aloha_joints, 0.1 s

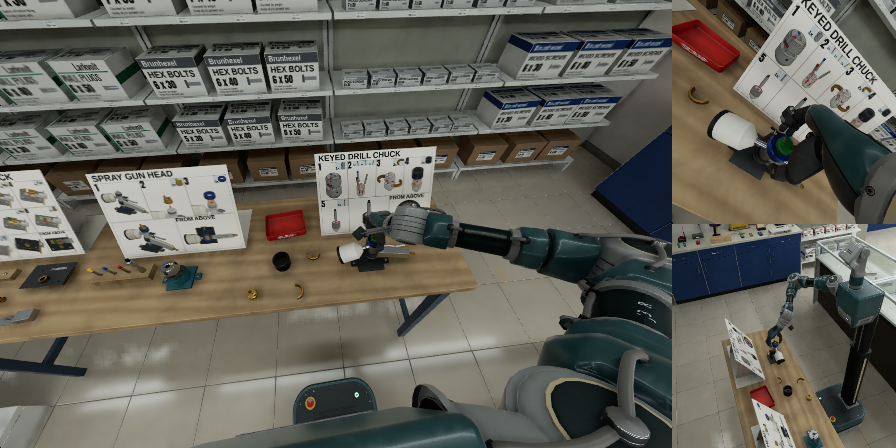R joints 58 63 -83 121 33 -61 68, 487 -184 146, -1 1 -100, 100 5 -1, 54, tips 15 12 124, 24 81 125, 6 81 125, -10 40 66, -22 39 59. Torso joints 877. Base. Head -8 52. Camera 127 -16 711, 61 -8 -79, -14 -99 0
[1.019, 1.106, -1.446, 2.113, 0.569, -1.072, 1.187, 0.57, 0.015, 0.012, 0.124, 0.024, 0.081, 0.125, 0.006, 0.081, 0.125, -0.010, 0.040, 0.066, -0.022, 0.039, 0.059, 0.877, 0.000, 0.000, 0.000, -0.140, 0.908]

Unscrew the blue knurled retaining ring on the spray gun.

[0.995, 0.976, -1.412, 2.113, 0.487, -1.450, 1.596, 0.56, 0.015, 0.012, 0.124, 0.024, 0.082, 0.125, 0.006, 0.082, 0.125, -0.010, 0.041, 0.065, -0.021, 0.039, 0.059, 0.876, 0.000, 0.000, 0.000, -0.140, 0.909]
